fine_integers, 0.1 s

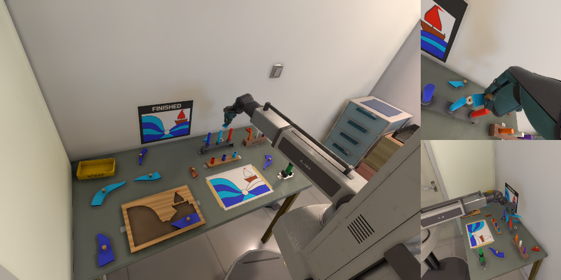R 738 243 194, 3 -3 -100, 100 9 3, 5, tips 15 37 122, 24 59 122, 6 55 123, -8 29 70, -17 31 62. Base. Camera -215 612 851, 75 -22 -62, -18 -97 14
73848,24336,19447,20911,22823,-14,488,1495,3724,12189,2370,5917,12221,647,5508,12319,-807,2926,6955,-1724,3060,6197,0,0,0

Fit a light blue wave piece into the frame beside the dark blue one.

71038,26059,19442,19012,24556,4,0,1418,4197,12050,2317,5849,12238,606,5141,12162,-809,2928,6772,-1632,3067,6217,9,-10,1
